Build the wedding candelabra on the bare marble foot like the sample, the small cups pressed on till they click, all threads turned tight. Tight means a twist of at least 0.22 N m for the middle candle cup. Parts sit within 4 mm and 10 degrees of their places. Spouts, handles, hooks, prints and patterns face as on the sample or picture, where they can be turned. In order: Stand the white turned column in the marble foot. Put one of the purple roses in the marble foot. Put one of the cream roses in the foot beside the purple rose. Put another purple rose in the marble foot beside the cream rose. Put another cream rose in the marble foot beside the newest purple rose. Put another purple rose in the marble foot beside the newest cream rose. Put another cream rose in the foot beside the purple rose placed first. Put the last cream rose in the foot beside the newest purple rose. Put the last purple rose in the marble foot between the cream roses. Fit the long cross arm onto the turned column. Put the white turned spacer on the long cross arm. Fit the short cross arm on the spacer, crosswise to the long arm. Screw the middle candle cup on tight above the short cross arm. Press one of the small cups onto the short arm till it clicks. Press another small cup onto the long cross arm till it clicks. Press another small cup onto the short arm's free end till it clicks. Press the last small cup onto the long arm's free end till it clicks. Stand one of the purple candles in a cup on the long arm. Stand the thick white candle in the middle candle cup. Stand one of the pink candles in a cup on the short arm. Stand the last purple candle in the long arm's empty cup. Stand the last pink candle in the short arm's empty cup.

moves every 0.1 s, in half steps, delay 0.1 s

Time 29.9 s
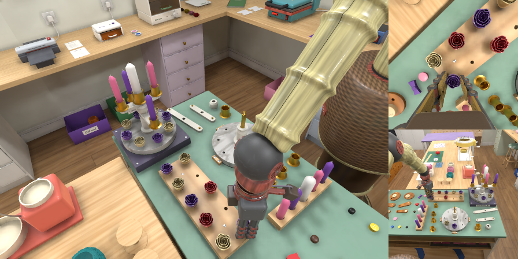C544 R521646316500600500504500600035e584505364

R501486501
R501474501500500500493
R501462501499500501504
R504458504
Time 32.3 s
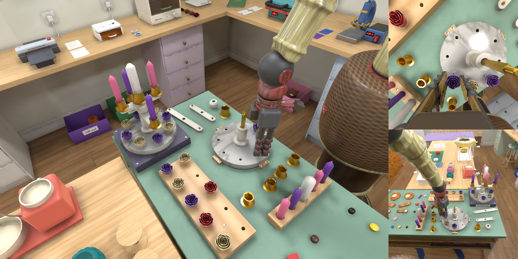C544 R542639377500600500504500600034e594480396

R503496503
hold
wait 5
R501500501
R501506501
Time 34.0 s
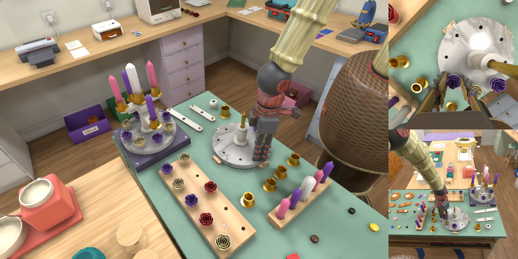C544 R542645377500600500504500600034e591484395

R501496501500500500511
R501498501
hold
hold
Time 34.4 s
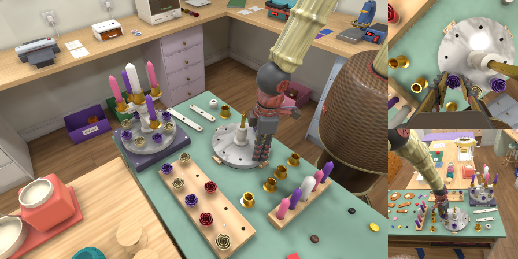C544 R542646377500600500504500600035e591484395

hold
hold
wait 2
R504484501500500500504
R504472501
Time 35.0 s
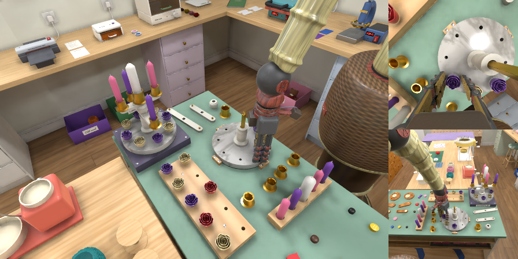C544 R542646377500600500504500600045e590484395

R501458501
R501452499
R493456483
R482468463
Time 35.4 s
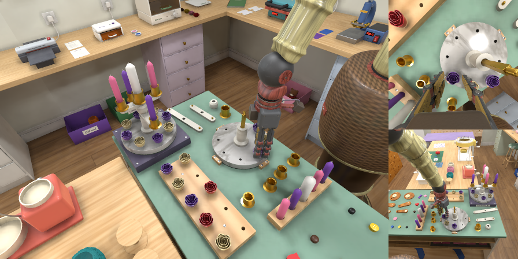C544 R542638376500600500504500600049e595479396

R468478437
R459484414
R454488405
R454490405499498501500
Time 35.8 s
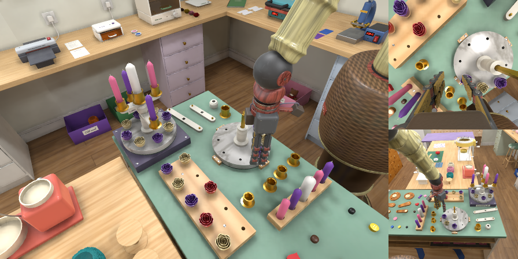C544 R536633363500600500504500600049e594481390

R454492405
R454492405
R454496405
R452498403
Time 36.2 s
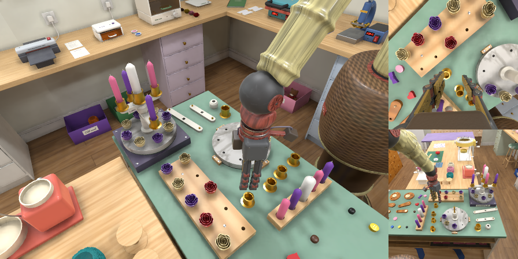C544 R525632342500600501503499600049e589488379

R455500403
R454500405
R457504413
R463508421
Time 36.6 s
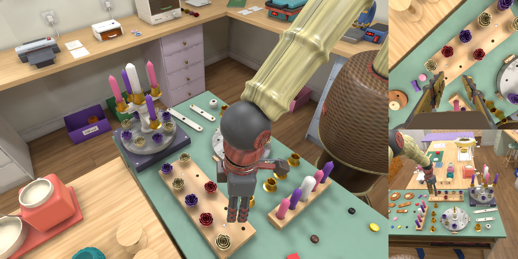C544 R514633321501600501503499600049e584500368

R473514441
R481518461
R492530482
R498538496
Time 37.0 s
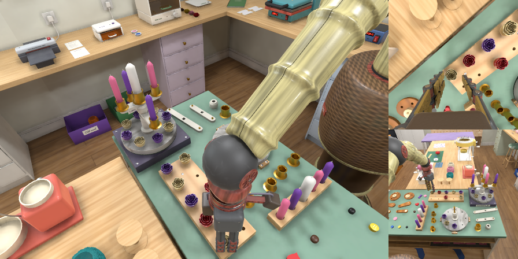C544 R507637307501600501503499600049e579512361

R503536503
R503522503
R503508503
hold
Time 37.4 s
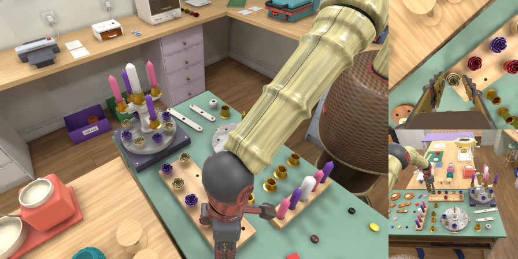C544 R507645306500600500503500600049e578517359

hold
hold
hold
R501496501500500500480
R501498501
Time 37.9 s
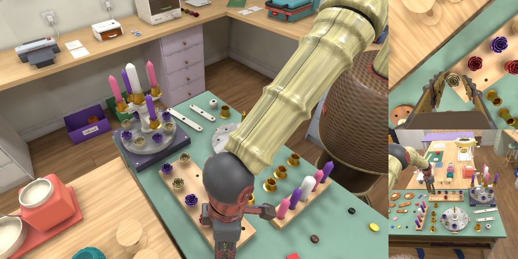C544 R507645306500600500503500600049e578517359

hold
hold
hold
hold
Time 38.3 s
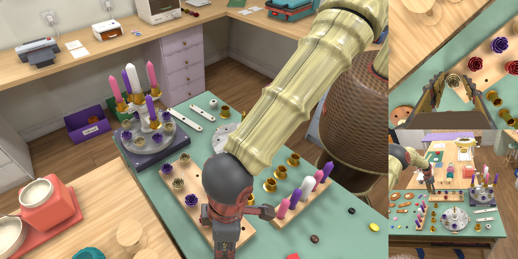C544 R506645306500600500503500600048e578518359

hold
hold
R501486501
R501474501500500500493
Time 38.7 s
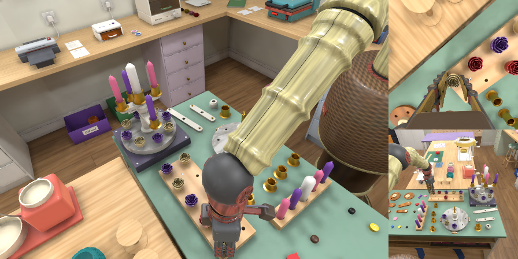C544 R506645306500600500503500600034e578518359

R501462501499500501504
R503458505
R510462519
R515468540
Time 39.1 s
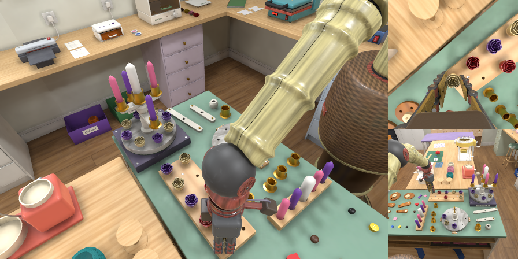C544 R506639306499600500503500600034e579513360

R523476567501500499500
R530482589
R532488602
R534490603
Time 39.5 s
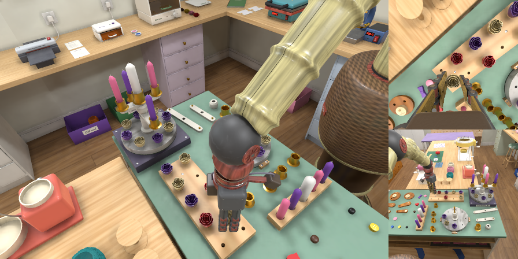C544 R510635320500600500503500600034e582502368

R534494603
R532498602
R532498602
R532500602
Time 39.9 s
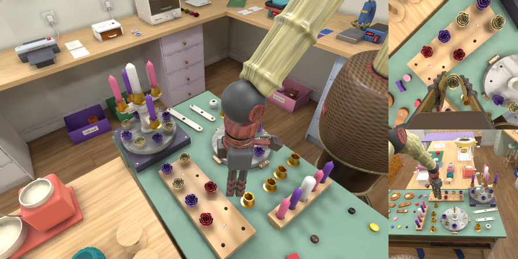C544 R517634342500600499503501600034e585492379

R534504600
R532506596
R527508581
R522512563
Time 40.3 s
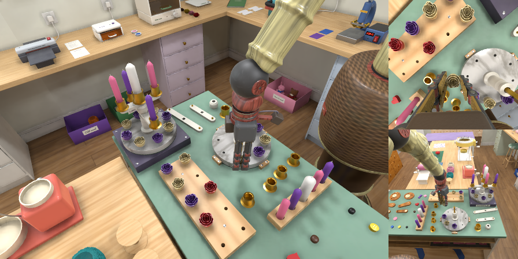C544 R524635363500600499503501600034e588486390

R515512540
R508510521
R506506508
R503500503500502500500
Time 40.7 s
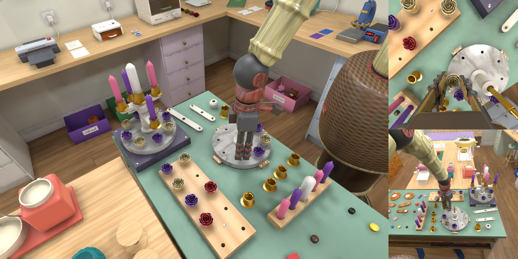C544 R527638373500600500503500600034e588485395

R501496501
hold
hold
R501500501
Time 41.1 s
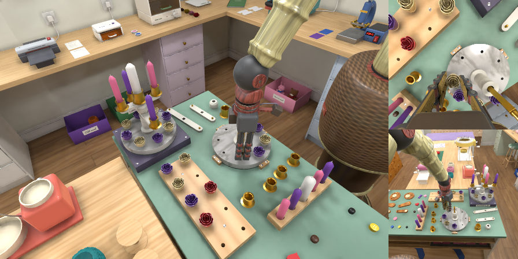C544 R527639373500600500504500600034e587485395

R501506501
R501516501
R501524501
R501522501
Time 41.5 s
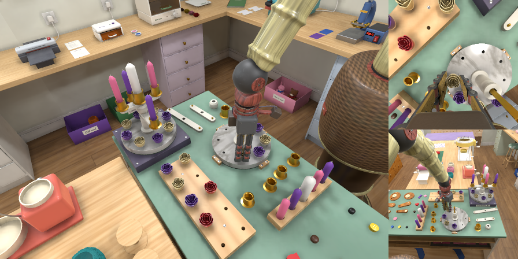C544 R527642373500600500504500600034e586487394

R501514501
R501504501
hold
hold
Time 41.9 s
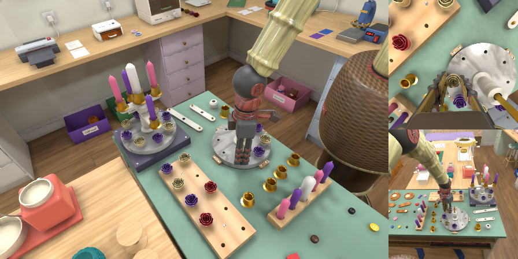C544 R527645373500600500504500600034e584489394

R501500501500500500511
hold
Re481494491
Re483494492
hold
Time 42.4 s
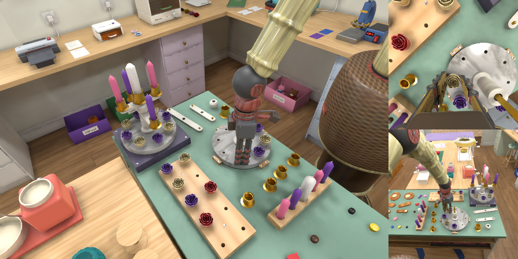C544 R527645373500600500504500600041e583489393

R504494501
hold
hold
hold
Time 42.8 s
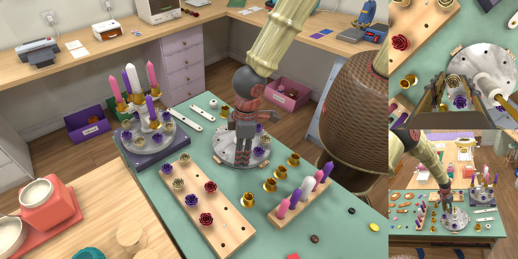C544 R527645373500600500504500600045e583488393

hold
R501486501499500501504
R504474501
R504460501
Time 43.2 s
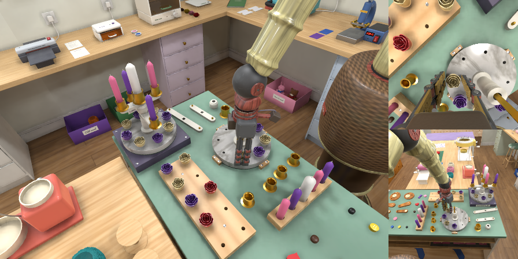C544 R527644373500600499504501600045e583488393

R500454500
R487456488
R472464472
R448476450
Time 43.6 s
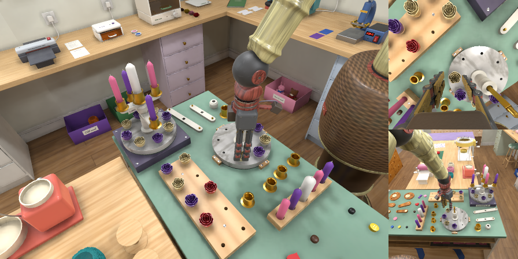C544 R525635371499600499504501600049e587483394

R431484433
R424488426
R424492426
R424494426
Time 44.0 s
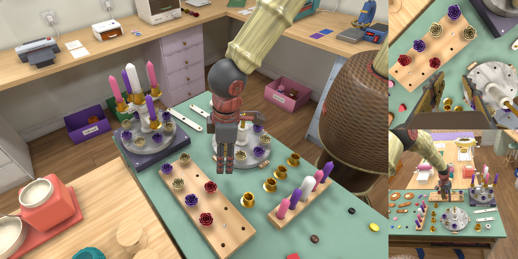C544 R509633357500600500504500600049e581489388

R424498426
R428502430
R436508437
R451516453
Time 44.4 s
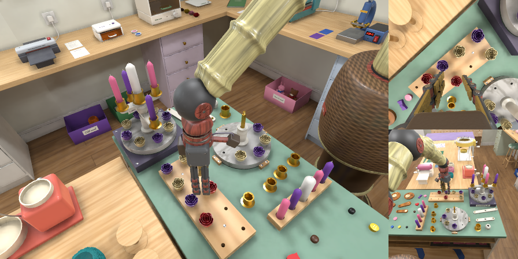C544 R493634341501600500504500600049e573503380

R469522469
R485532487
R499540499
R504538504
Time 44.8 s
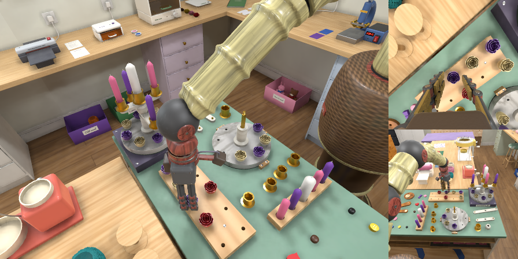C544 R486640334500600500504500600049e568515375

R501522501
R501506501
R504500501
hold
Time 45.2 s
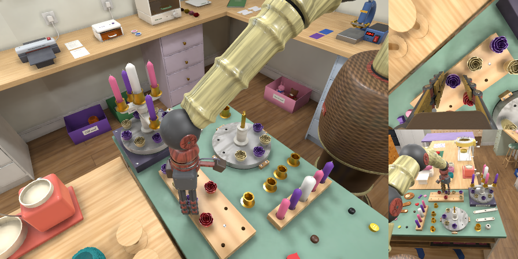C544 R486645335500600500504500600049e567519375

hold
hold
R501496501500500500480
hold
hold
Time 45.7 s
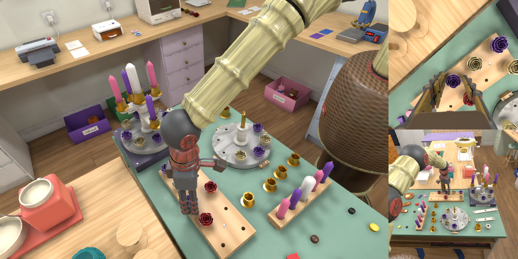C544 R486645335500600500504500600049e567519374

R504496501
hold
hold
hold
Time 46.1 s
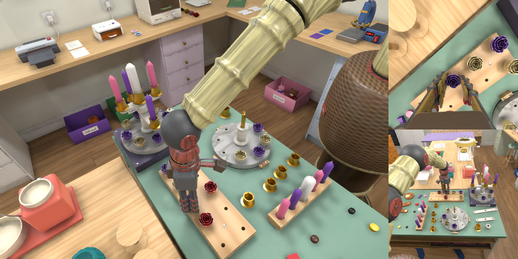C544 R486645334500600500504500600035e567519374

hold
R501486501
R503476503500500500494
R503464503
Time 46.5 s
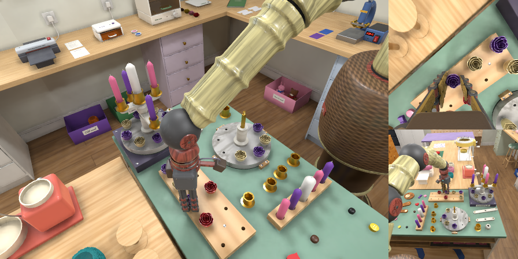C544 R486644334500600500504500600034e567518374

R504458504
R505458518
R508468539
R516476566
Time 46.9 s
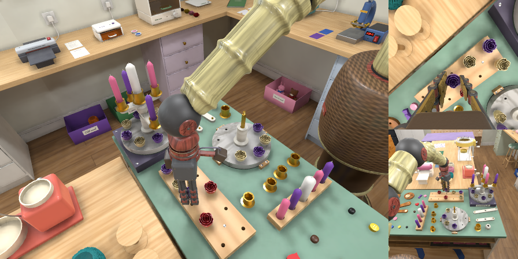C544 R487637337500600500504500600034e569513376

R524480587
R536486597
R546490595
R553494591
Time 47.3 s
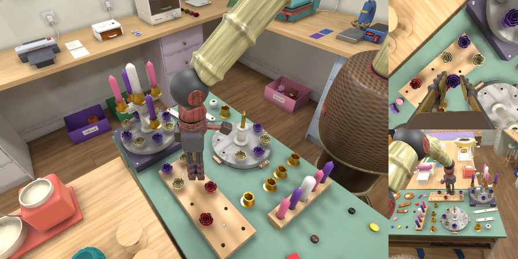C544 R492634356500600499504501600034e571502385

R557498586
R561504579
R563506573
R558508558503500500500
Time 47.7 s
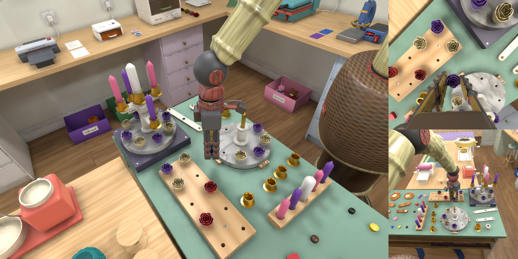C544 R505635373500600499504501600034e577492395

R549512541
R531514522
R516512512
R506504505
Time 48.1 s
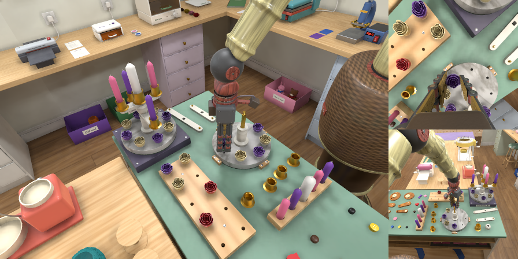C544 R513638381499600500504500600034e580488399

hold
hold
hold
hold
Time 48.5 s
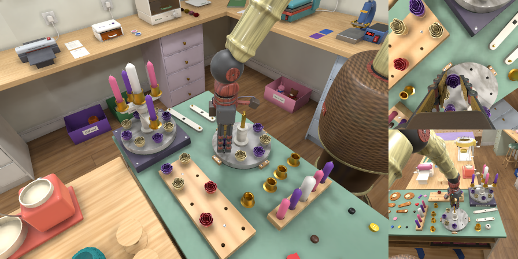C544 R514638382500600500504500600034e580489399

hold
R504500501
R504506501
R504516501
R503524500
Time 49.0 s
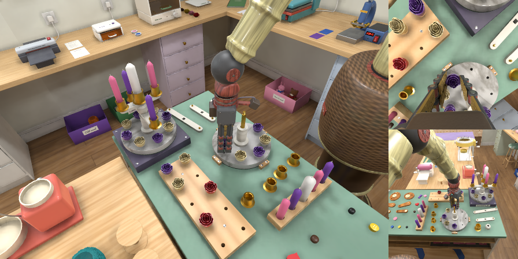C544 R514639382500600500504500600034e580489399

R503524500
R501516501
R501504501
R503498503
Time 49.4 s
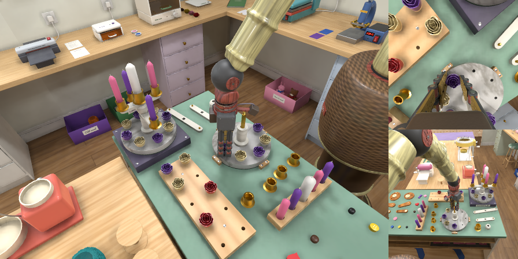C544 R514645381500600500504500600034e578492398

hold
hold
R503500503500500500511
hold
hold
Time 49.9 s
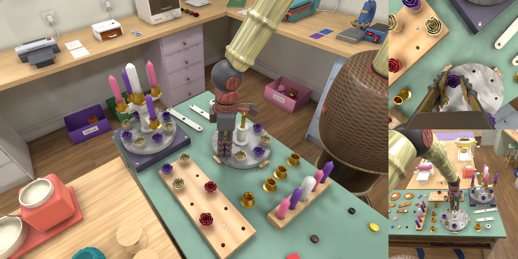C544 R514645381500600500504500600034e578493398

hold
hold
hold
R503496500
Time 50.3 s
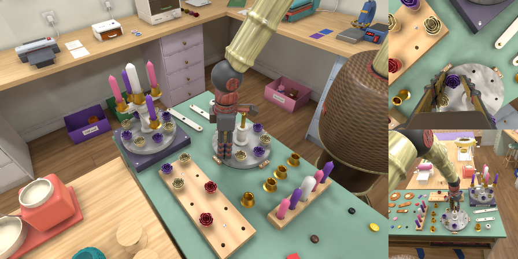C544 R514645382500600500504500600045e577493398

hold
hold
hold
R501484501500500500504
R501472501
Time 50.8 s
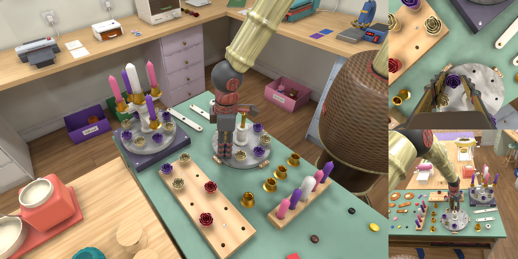C544 R514645381500600500504500600045e577493398

R501458501
R503452500
R491456489
R475466477
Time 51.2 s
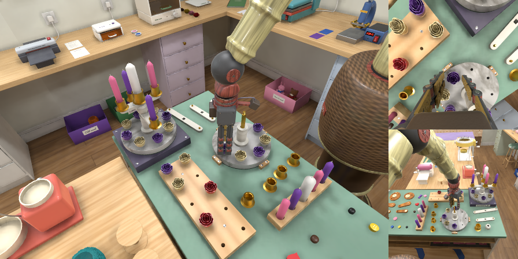C544 R514638381499600500504500600049e581488399

R453476460
R436482445
R430490437
R427492434
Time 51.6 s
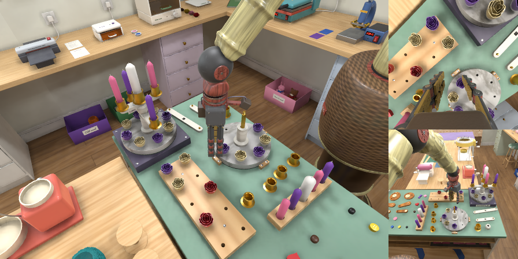C544 R504633373500600500504500600049e578491395

R427496434
R429498436
R433504443
R441508449
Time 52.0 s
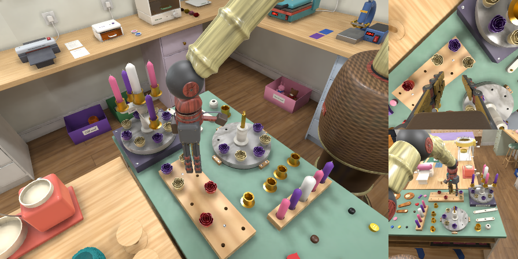C544 R487633358501600501504499600049e570503388

R457516461
R472522475
R488532489
R499540499
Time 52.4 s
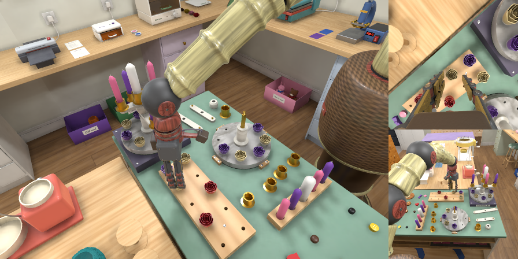C544 R477637349501600501504499600049e564517383

R503536503
R504522501
R504508501
hold
